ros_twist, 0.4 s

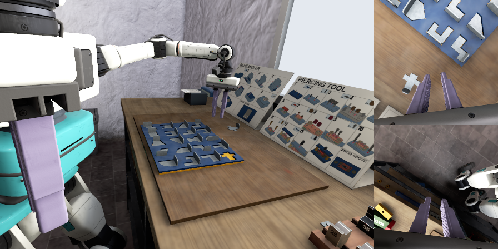R 330 -275 181, 1 0 -100, -82 57 -1, 24. L 491 465 68, 0 0 -100, -98 22 0, 24. Base. Camera 492 -420 350, -14 92 -36, 98 18 8

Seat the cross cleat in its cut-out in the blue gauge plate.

right_twist: {linear: {x: 0.000, y: 0.000, z: 0.000}, angular: {x: 0.00, y: 0.00, z: 0.00}}
right_gripper: {position: 0.024}
left_twist: {linear: {x: 0.170, y: 0.029, z: -0.001}, angular: {x: -0.01, y: 0.00, z: 1.66}}
left_gripper: {position: 0.024}
cmd_vel: {linear: {x: 0.000, y: 0.000}, angular: {z: 0.000}}
